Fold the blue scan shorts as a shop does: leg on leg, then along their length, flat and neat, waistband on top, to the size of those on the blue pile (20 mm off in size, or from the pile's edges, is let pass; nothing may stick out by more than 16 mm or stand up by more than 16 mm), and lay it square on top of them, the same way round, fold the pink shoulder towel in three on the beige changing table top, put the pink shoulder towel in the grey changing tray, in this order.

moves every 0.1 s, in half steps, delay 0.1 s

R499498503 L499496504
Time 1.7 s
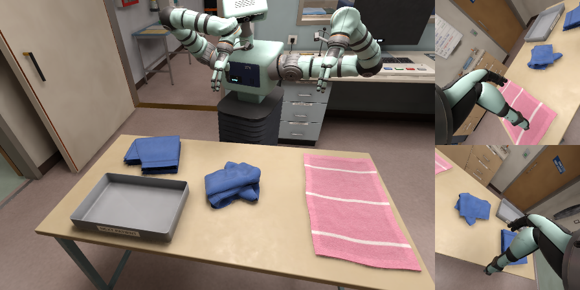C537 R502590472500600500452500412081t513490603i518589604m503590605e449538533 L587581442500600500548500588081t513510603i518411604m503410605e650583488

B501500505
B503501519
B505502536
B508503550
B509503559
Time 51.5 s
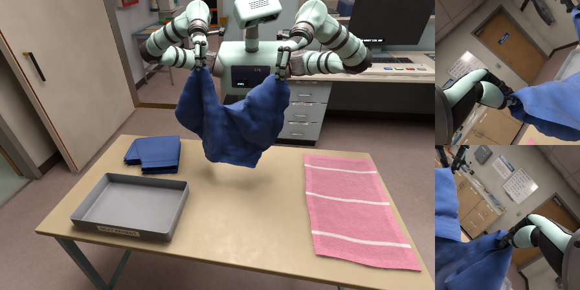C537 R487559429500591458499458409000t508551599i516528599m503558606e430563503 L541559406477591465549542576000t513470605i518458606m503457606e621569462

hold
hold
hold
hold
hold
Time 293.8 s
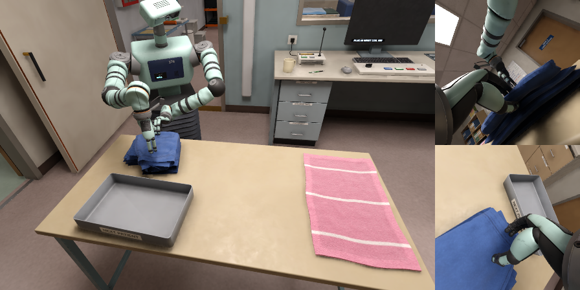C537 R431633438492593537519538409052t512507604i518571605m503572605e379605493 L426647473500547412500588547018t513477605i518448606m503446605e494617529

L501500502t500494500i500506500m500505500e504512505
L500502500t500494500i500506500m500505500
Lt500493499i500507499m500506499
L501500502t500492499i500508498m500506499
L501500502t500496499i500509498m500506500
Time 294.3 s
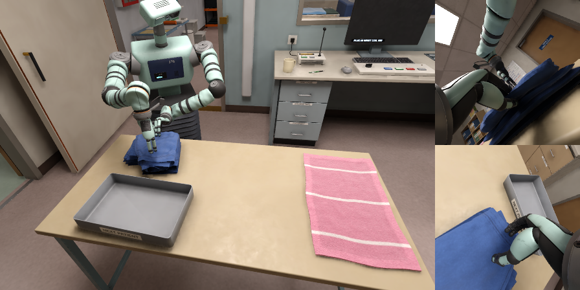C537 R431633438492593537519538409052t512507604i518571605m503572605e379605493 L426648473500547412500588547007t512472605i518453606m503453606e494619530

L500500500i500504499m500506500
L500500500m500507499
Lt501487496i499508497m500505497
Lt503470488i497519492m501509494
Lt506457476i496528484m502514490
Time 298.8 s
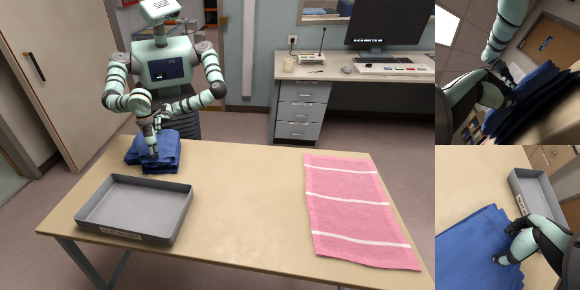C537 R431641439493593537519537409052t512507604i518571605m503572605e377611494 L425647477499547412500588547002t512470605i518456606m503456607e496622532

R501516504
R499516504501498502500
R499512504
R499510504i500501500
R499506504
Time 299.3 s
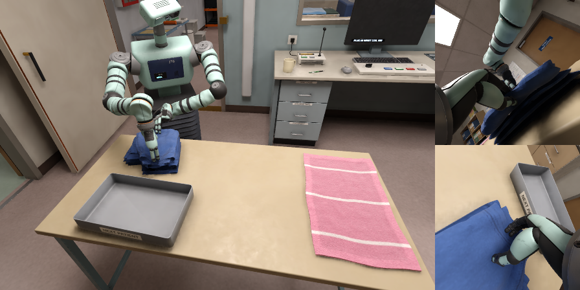C537 R431646439492593537519538409052t512507604i518571605m503572605e377613494 L425647477499547412500588547002t512470605i518456606m503456607e496622532

R499502504m500501501
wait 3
Ri500502500m501501500 L501496502
hold
L502496499503500501500
Ri500502500 L501498497
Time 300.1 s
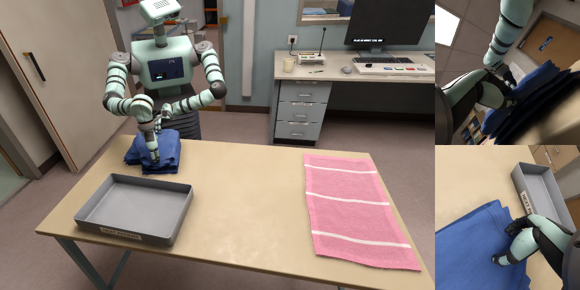C537 R431647439492593537519538409053t512506604i518572605m504572605e377614494 L425647477499547412500588547002t512470605i518456606m503456607e496622532

Ri500502501 L500498494502498499500e496488495
L499496492504498499500
Rm500501500 L501496491504500501500
L503498490504500501500
Rm499500500 L502498489504500501500
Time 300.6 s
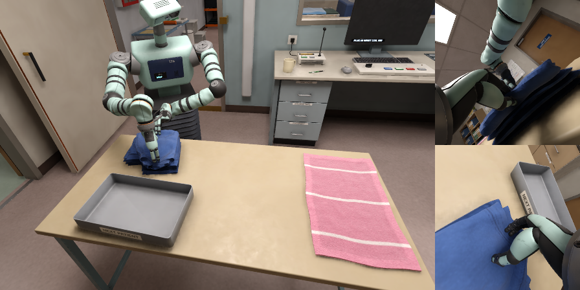C537 R431647440492593537519538409054t512506604i518573606m504573605e377614495 L425647475500550414500586550002t512471605i518456606m503456607e495619531

Ri500500499 L502498489504500501500
L500498489504500501500
L500496489504500499500
Ri501500500 L500498489504500499500
L500498489504500501500
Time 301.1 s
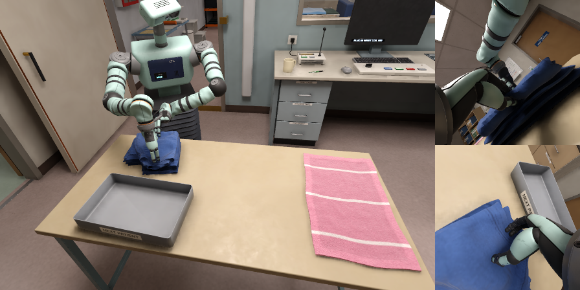C537 R431647440492593537519538409054t512506604i518573605m503573605e377614495 L426647472500554416500584554002t512471605i518456606m503456607e495617530

L501498491
Ri500499500m500499500 L502498495502500499500
L501498497
L499498498
hold
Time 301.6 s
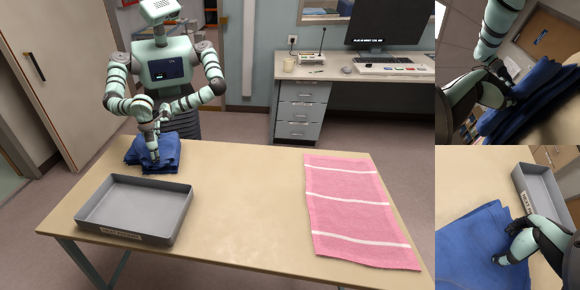C537 R431647439492593537519538409053t512506604i518572605m503572605e377614495 L426647470500556417500583556002t512471605i518456606m503456606e495616529

hold
hold
Rm500500501
hold
hold
hold
Ri500500501
hold
Rm500500499
hold
hold
Ri500500499
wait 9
Rm501500500
Rm501500501
hold
hold
hold
hold
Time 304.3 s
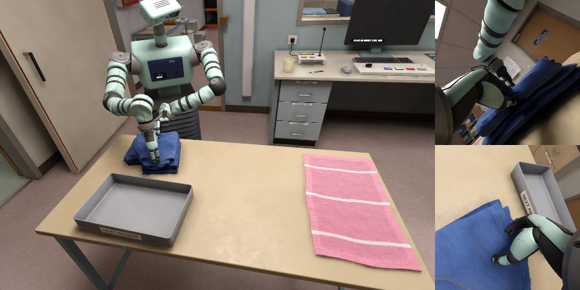C537 R431647439492593537519538409053t512506604i517572606m504572606e377614495 L426647470500556417500583556002t512471605i518456606m503456606e495616529

Ri499500501m499500500
hold
hold
hold
hold
Ri501500499
hold
Ri501500499m500500499
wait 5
Ri500500501
Rm500500501
hold
Ri500499500
hold
hold
Rm501500500
hold
hold
hold
hold
Rm499500500
Ri500501500
hold
hold
hold
hold
Ri500500499
hold
hold
hold
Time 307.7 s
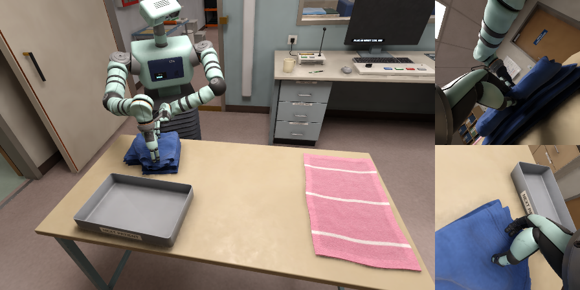C537 R431647439492593537519538409053t512506604i518572605m503572605e377614495 L426647470500556417500583556002t512471605i518456606m503456606e495616529

hold
hold
Ri500500501
Rm500501499
hold
hold
hold
hold
Rm501500501
hold
hold
hold
hold
Rm499500500
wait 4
Rm500499500
L502498499
L501498497502500499500
L501498496504500501500
L501498491504498501500
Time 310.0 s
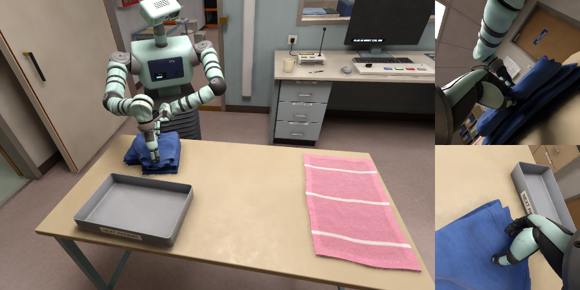C537 R431647439492593537519538409053t512506604i518572606m503572605e377614495 L426647469500556417500583556002t512471605i518456606m503456606e495616529

L502498487504498501500e494486494
Ri501500499 L500498487504500501500
R501498502 L500498489504500501500
L502498493504500499500
Rm500500501
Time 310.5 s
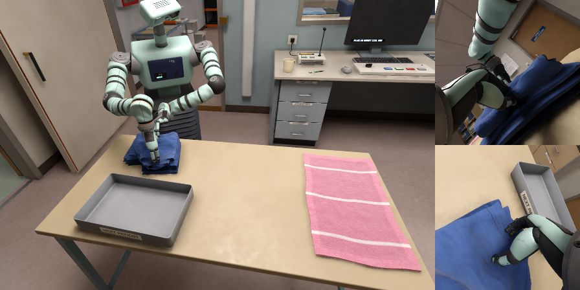C537 R431647439492593537519538409053t512506604i518572605m503572605e377614494 L426647466500560420499580560002t512471605i518456606m503456606e494613528

R499498504
hold
Ri500500501
hold
Rm500500499
R501494502
R501490502i499500500m500501499 L500498500498500501500
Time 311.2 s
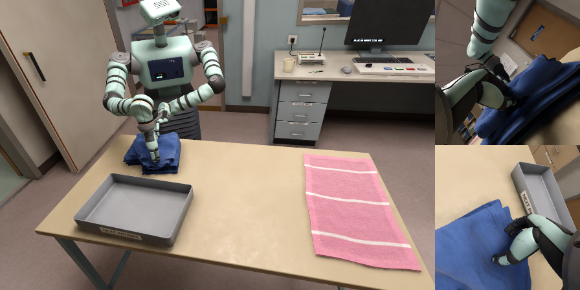C537 R431647439492593537519538409053t512506604i518572605m503572606e377614495 L426647466500561420500580561002t512471605i518456606m503456606e494612528

R499484504
R499478504 L501498502498500501500
R501474502 L499498504496500501500
R500472500m500499500 L499498504496502499500
R500472500 L501498504496502499500
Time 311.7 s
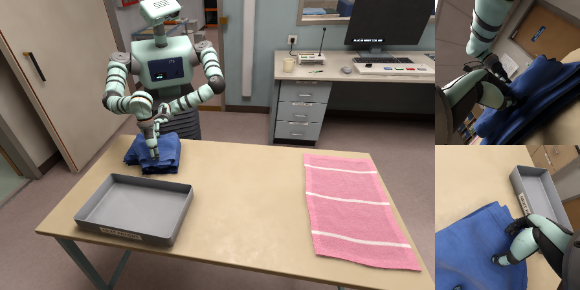C537 R431643439492593537519538409053t512506604i517572605m503573605e377612494 L426647466500559419500581559002t512471605i518456606m503456606e494613528

R500474500 L501498504494500502500
R499476498 L499498504494500500500
R501480496497502499500 L499498504496500499500
R502482493 L499498504496500501500
R500484489 L500498506496500499500
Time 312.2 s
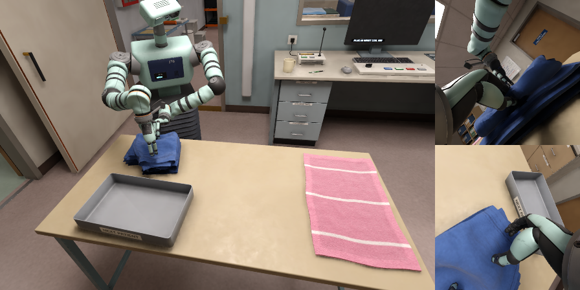C537 R431637438493593536519537409053t512506604i517572605m503572605e378608493 L426647467500556417500583556002t512471605i518456606m503456606e494615529

R499486485498500501500 L500498506496500499500
R500486481 L499496504496500501500
R500486477496500499500 L501496504496500501500
R500488475 L502498506496500499500
R500492475 L500498506
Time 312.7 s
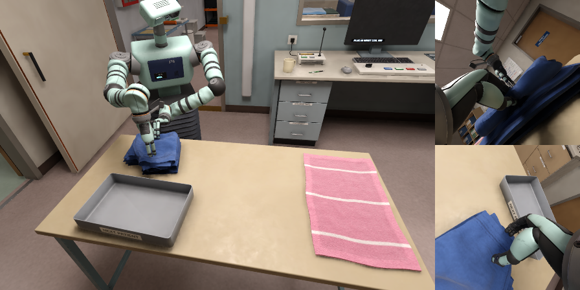C537 R431634432493593535519536408053t512506604i517572605m503572605e383602493 L426647468499553415500585553002t512471605i518456606m503456606e494616529

R501492478 L499498504498500501500
R500494483497500499500 L501496504496500501500
R500496489 L501496504
R499496496
R499496503498500501500
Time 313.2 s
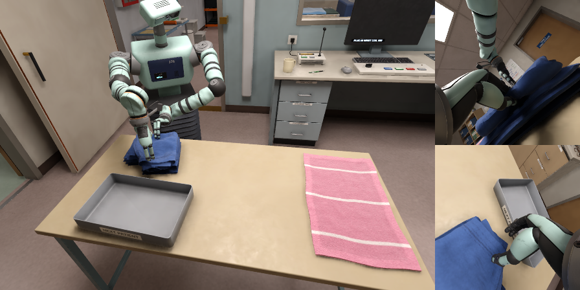C537 R432633425493594534519535408053t512506604i517572605m503572605e392592495 L426647469499550414500586550002t512471605i518456606m503456607e494617530

hold
hold
hold
R496496508
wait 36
R498500507
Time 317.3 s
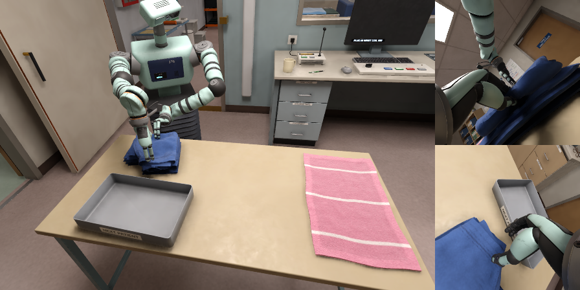C537 R432633424493594534519534408053t512506604i517572605m503572605e394590496 L426647469499550414500586550002t512470605i518456606m503456607e494617530

R496502508
R496504508
R494508508 L499498503
R494514508497498499500
R494518506
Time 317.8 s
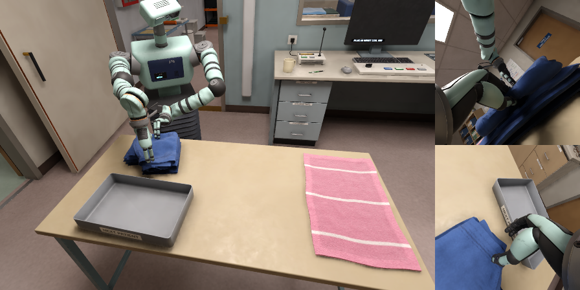C537 R431634424493594534519534408053t512506604i517572605m503572605e393592496 L426647469499550414500586550002t512470605i518456606m503456607e494617530

R492520507
R494522506
R496522506498500501500
R496522508
R496522508
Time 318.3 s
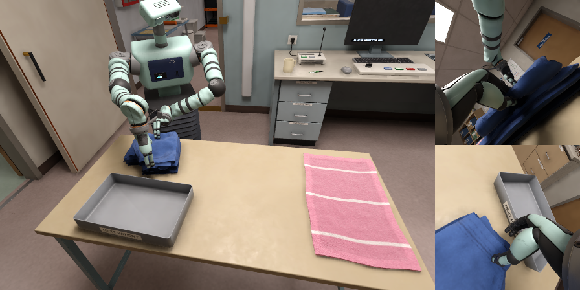C537 R430641424493594532520533408053t512506604i517572605m503572605e389599494 L426647469499550414500586550002t512470605i518456606m503456607e494617530

R496522508
R498520507
R498520507
R498516507
R500510506
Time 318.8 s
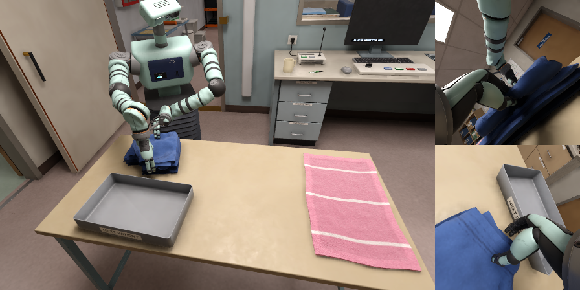C537 R430648424493594532520533408053t512506604i517572605m503572605e388603495 L426647469499550414500586550002t512470605i518456606m503456607e494617530

R500504506
R498500507
R498498507
hold
hold
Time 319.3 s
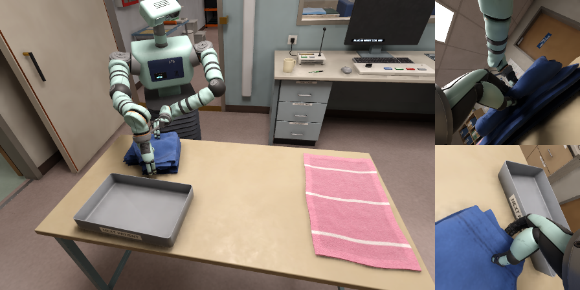C537 R430650424493595532520533408053t512506604i517572605m503572605e388604495 L426647469499550414500586550002t512470605i518456606m503456607e494617530

hold
hold
R498496507
R497496510
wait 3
Rt500506500i500495500m500495500
hold
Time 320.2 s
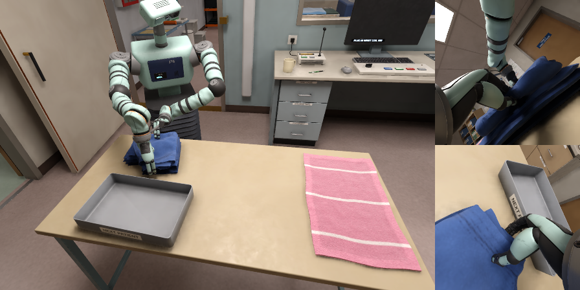C537 R430650425493595532520533408053t512506604i517572605m503572605e387605495 L426647469499550414500586550002t512470605i518456606m503456607e494617530

Rm500495500
Rt500505500i501495500m500495500
Rt500504500i501495500m500495500
Rt500504500i500495500m500495500
Rt500504500i500495500m500496500
